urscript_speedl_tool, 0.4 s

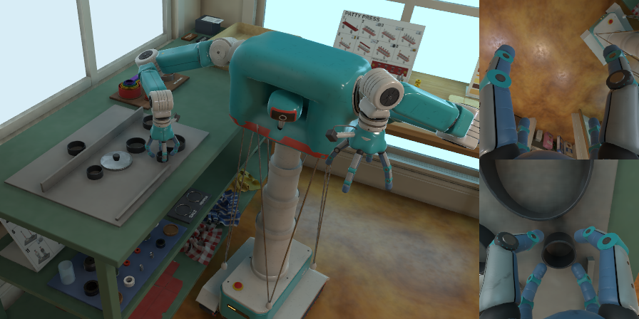R -207 954 1341, -1 100 0, 28 0 -96, 54, tips 0 -34 123, 34 0 123, 0 33 123, -33 0 123. L 319 620 842, 0 100 -1, -83 0 55, 126, tips 0 73 123, 73 0 123, 0 -73 123, -73 0 123. Base. Camera 987, 4 58 81, 100 -7 0

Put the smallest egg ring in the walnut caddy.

speedl(in_tool([0.000, -0.002, 0.001, 0.00, 0.00, 0.00]), a=5) # right
rq_move(146) # right
set_thumb([0.000, 0.000, 0.000]) # right
set_index([0.000, 0.000, 0.000]) # right
set_middle([0.000, 0.000, 0.000]) # right
set_ring([0.000, 0.000, 0.000]) # right
speedl(in_tool([0.000, 0.000, 0.000, 0.00, 0.00, 0.00]), a=5) # left
rq_move(0) # left
set_thumb([0.000, 0.000, 0.000]) # left
set_index([0.000, 0.000, 0.000]) # left
set_middle([0.000, 0.000, 0.000]) # left
set_ring([0.000, 0.000, 0.000]) # left
set_base([0.000, 0.000, 0.000])
